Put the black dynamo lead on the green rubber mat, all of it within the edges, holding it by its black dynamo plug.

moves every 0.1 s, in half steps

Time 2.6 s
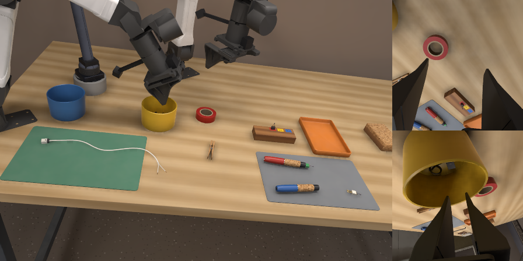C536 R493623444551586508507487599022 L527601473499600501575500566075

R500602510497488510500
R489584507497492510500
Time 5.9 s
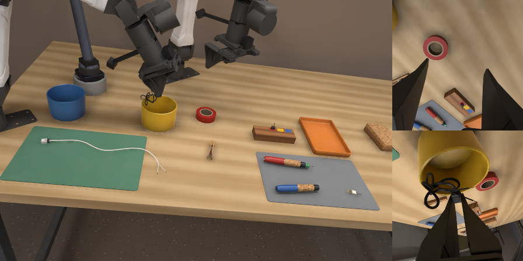C536 R489614438550587504510489599011 L527601473499600501575500566075

R388482370484516498500
R382502368486516499500
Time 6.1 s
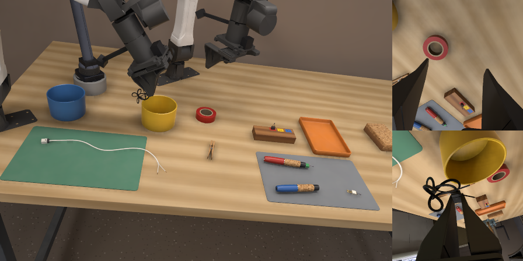C536 R484611432551586501513491599011 L527601473499600501575500566075

R386506371488516496500
R399514374489516491500
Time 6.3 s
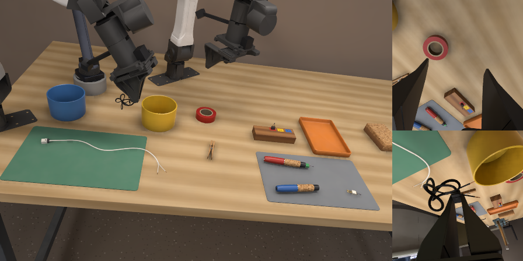C536 R474612421550587495519494598011 L527601473499600501575500566075

R415522376487516487500
R425538382487518484500
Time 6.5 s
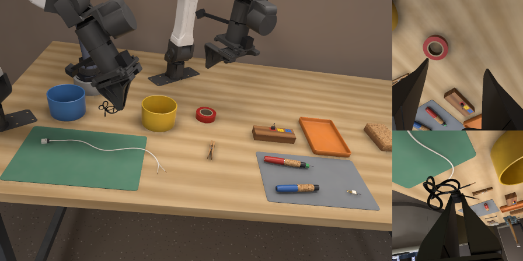C536 R466613412551586490525496597011 L527601473499600501575500566075

R433556391488516486500
R439572406490516487500
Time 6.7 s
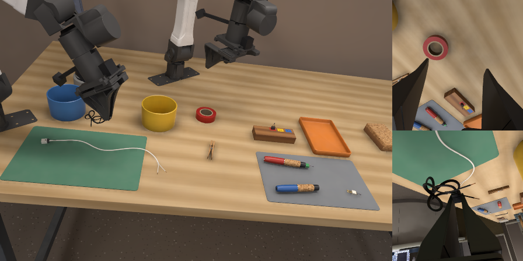C536 R460616405551585485530498595011 L527601473499600501575500566075

R443580421493514492500
R445586446499510502500
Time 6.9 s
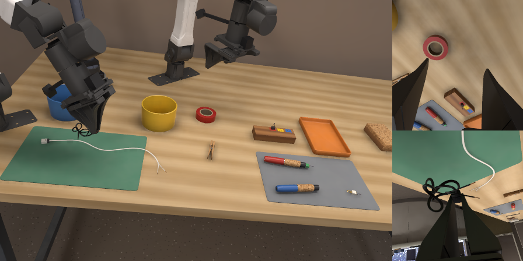C536 R455622398550584481535500594011 L527601473499600501575500566075

R449586467503508510500
R464566484505504509500
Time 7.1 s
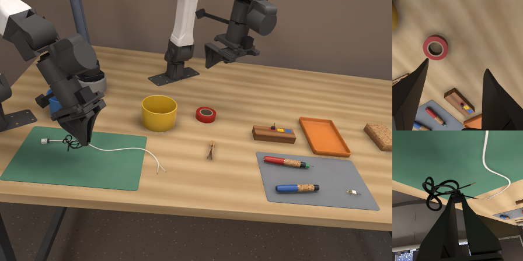C536 R450628395547586480538500592011 L527601473499600501575500566075

hold
hold
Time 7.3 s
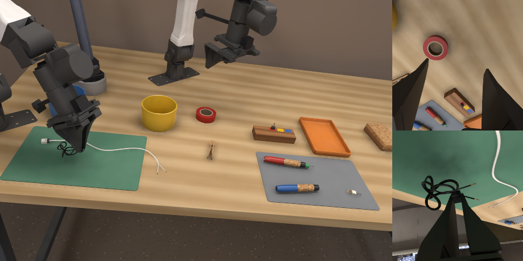C536 R448632395545587480539500592011 L527601473499600501575500566075

hold
R501508498
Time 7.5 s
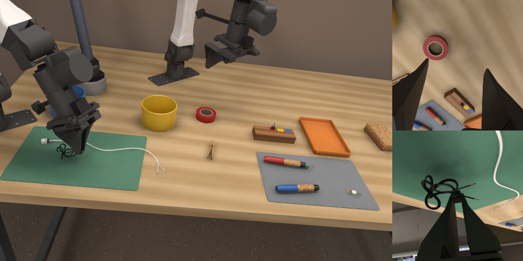C536 R448633395545587481539500592011 L527601473499600501575500566075

hold
hold
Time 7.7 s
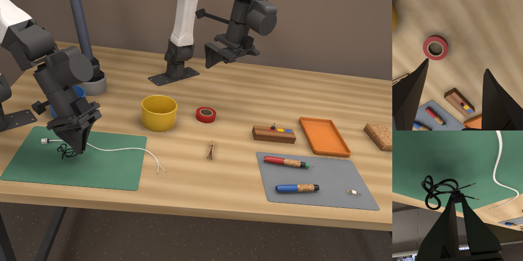C536 R448633394545587481539500592011 L527601473499600501575500566075

hold
R504516498500498497500
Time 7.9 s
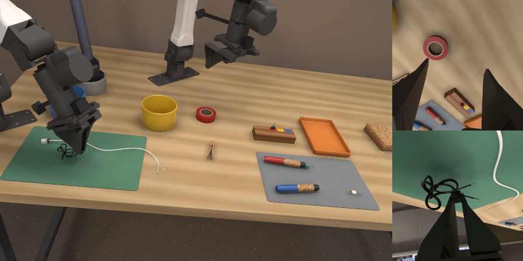C536 R448633394545587481539500592011 L527601473499600501575500566075

R508524496498498496500
R508532496
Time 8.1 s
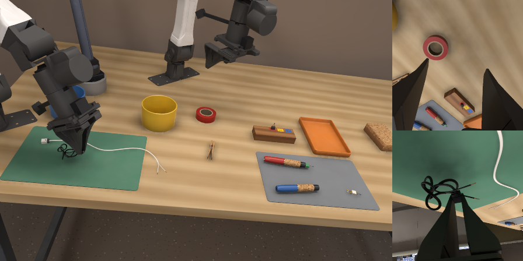C536 R449633394546587481539500592011 L527601473499600501575500566075

R503540500
R496540502502498501500
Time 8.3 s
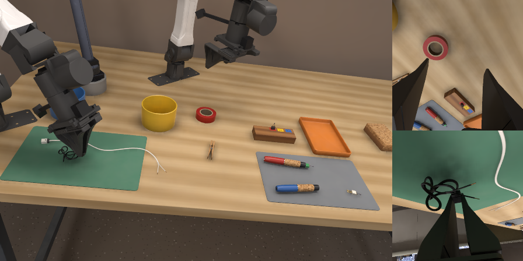C536 R449635394546587481539500592011 L527601473499600501575500566075

R492536504502498504500
hold
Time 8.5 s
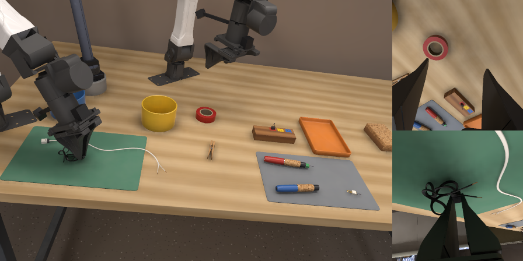C536 R448637394546587481539500592011 L527601473499600501575500566075

hold
R496514502
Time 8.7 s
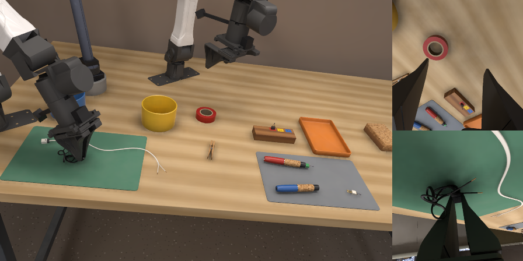C536 R448638394545587481539500592011 L527601473499600501575500566075

hold
hold
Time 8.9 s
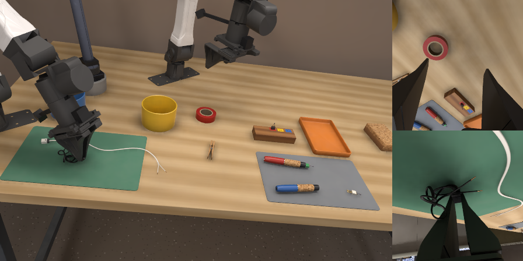C536 R448638394545587481539500592011 L527601473499600501575500566075

R493512502500498503510
hold
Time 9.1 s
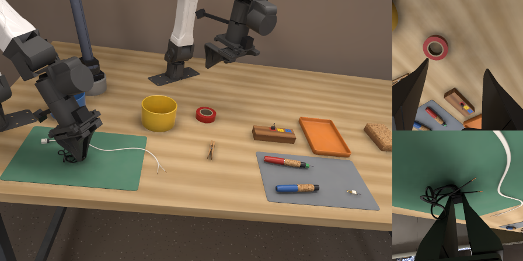C536 R448638394546587481539500592021 L527601473499600501575500566075

hold
R492490504502498504500
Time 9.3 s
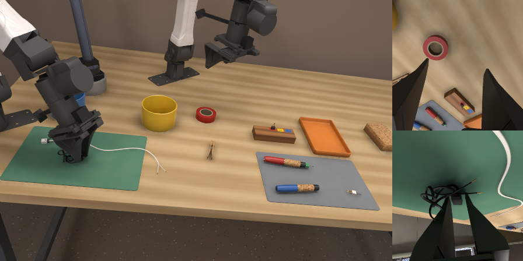C536 R448638394545587481539500592021 L527601473499600501575500566075

R489458504504500508500
R489428504504500511500
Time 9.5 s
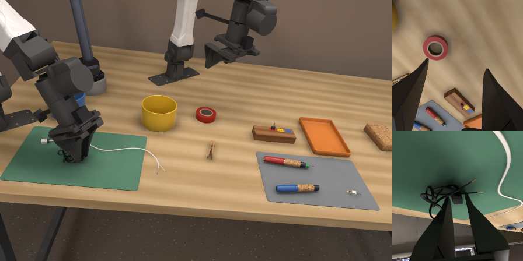C536 R448638395545587481539500592021 L527601473499600501575500566075

R492398504504500511515
R500376500
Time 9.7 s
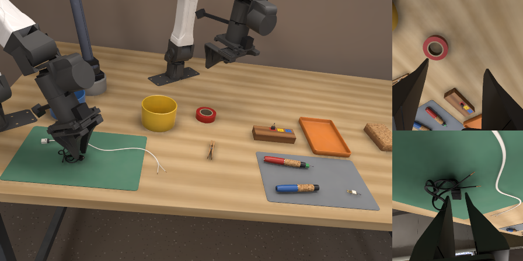C536 R448634395543589482539500592030 L527601473499600501575500566075

R499370502503500505526
R503378500502500504500
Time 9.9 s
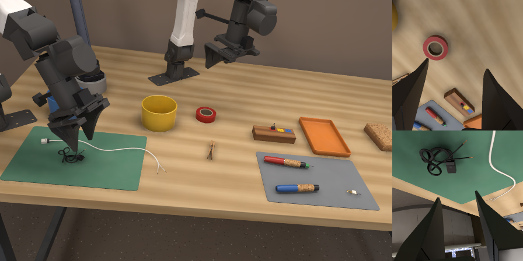C536 R450624394545587481539500592056 L527601473499600501575500566075

R518386494500500500500
R525406491500500497500
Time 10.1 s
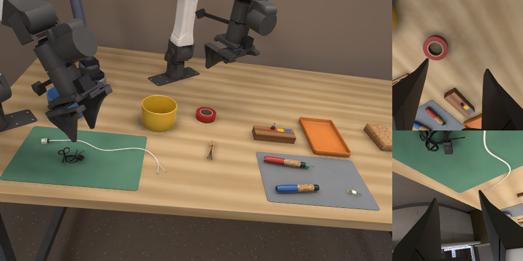C536 R451616393545587481539500592056 L527601473499600501575500566075

R522434492
hold
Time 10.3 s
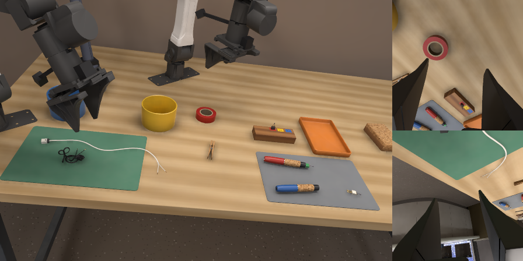C536 R454609392548585480539500592056 L527601473499600501575500566075

hold
hold
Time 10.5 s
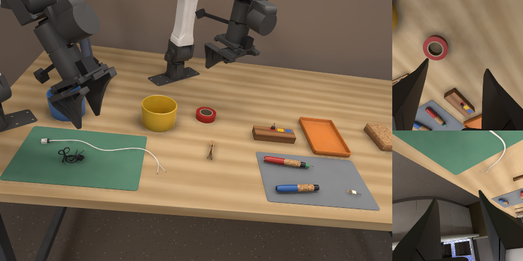C536 R455608392548585480539500592056 L527601473499600501575500566075

hold
hold
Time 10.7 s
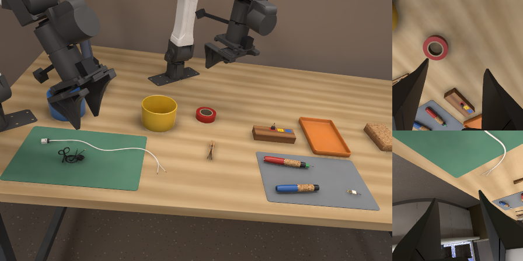C536 R454609392546586481539500592056 L527601473499600501575500566075

hold
hold
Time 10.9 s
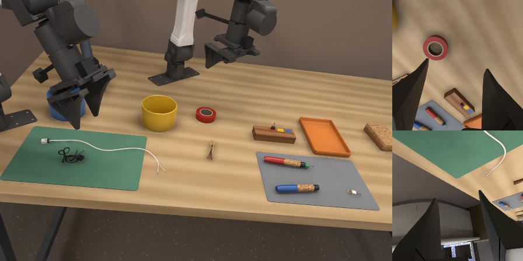C536 R454609392546587481539500592056 L527601473499600501575500566075

hold
hold
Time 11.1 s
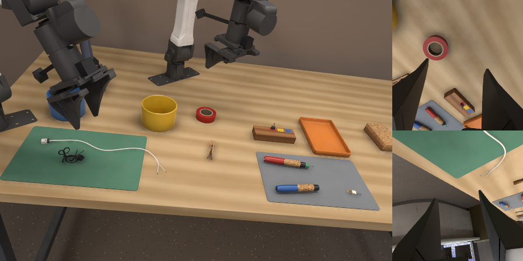C536 R454609392546587481539500592056 L527601473499600501575500566075

hold
hold
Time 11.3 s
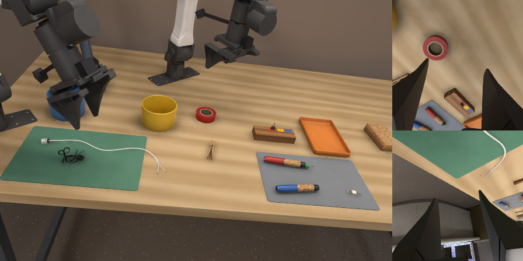C536 R454609392546587481539500592056 L527601473499600501575500566075

hold
hold
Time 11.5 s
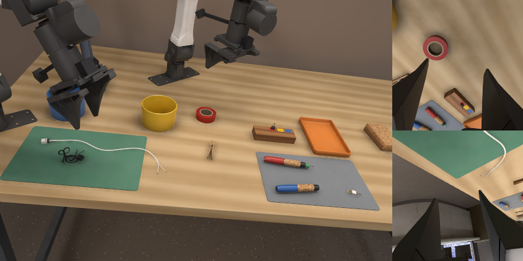C536 R454609392546587481539500592056 L527601473499600501575500566075

done
